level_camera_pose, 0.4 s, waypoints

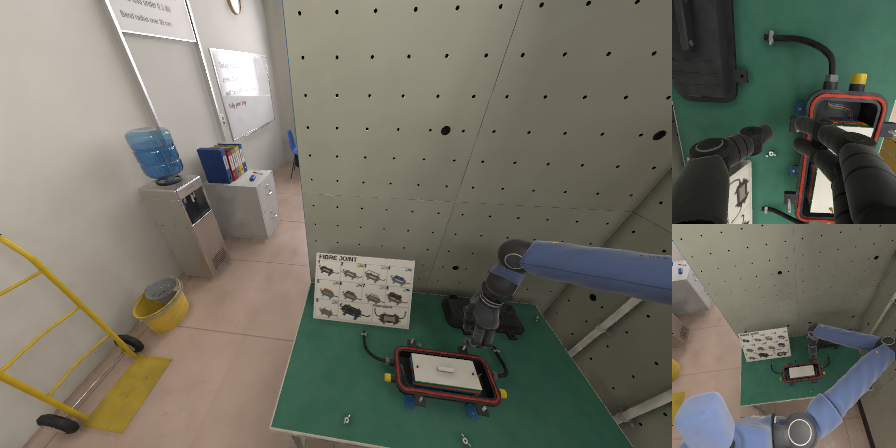R 466 765 425, 0 100 -1, -13 -1 -99, 27, tips 0 -26 177, 15 24 178, -15 24 178. Base. Camera 931, 0 57 82, 100 1 0
R616691356500600499487499401027t500500500i500500500m500500500 B500500500

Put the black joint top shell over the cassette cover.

R646698383500600500488500401027t500499500
